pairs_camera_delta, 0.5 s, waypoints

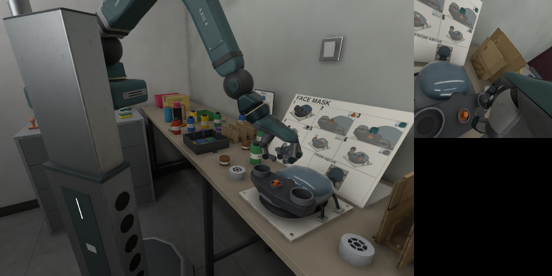R 193 69 554, 3 93 36, 89 14 -44, 6, tips 18 32 107, 18 62 108, 7 44 74. Base. Camera 420, -3 -93 -36

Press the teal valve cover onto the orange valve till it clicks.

position x=+0 y=+0 z=+0 rotation rx=-0.1 ry=+0.1 rz=+0.1 grip=+48 thumb thumb_x=+0 thumb_y=-30 thumb_z=+18 index index_x=+1 index_y=+34 index_z=+18 middle middle_x=-3 middle_y=+28 middle_z=+44 | base forward=+0 left=+0 turn_left=+0.0
